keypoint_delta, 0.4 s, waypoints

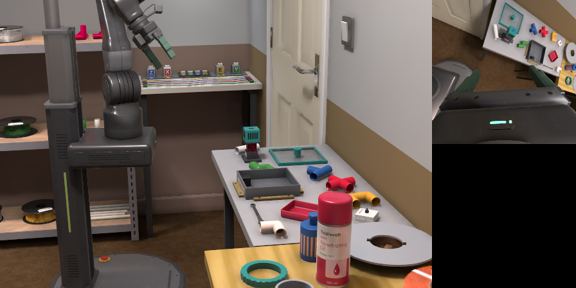R -171 324 2059, 57 82 -11, 43 -41 -80, 110. Base. Camera 654, 0 28 96, 100 2 0

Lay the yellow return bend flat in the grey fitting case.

R501500499499500500500501500 B513429500
